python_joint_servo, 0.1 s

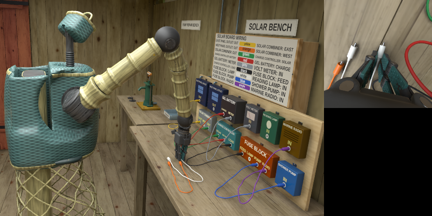R joints 136 17 9 120 141 22 117, 625 -220 20, -1 9 -100, 100 8 0, 13. Torso joints 653. Base. Camera -95 -1675 726, 36 90 -26, 93 -36 5
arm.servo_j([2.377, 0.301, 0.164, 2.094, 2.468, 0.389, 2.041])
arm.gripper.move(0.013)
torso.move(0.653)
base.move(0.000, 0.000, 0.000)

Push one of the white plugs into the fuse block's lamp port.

arm.servo_j([2.397, 0.314, 0.171, 2.098, 2.465, 0.414, 2.026])
arm.gripper.move(0.000)
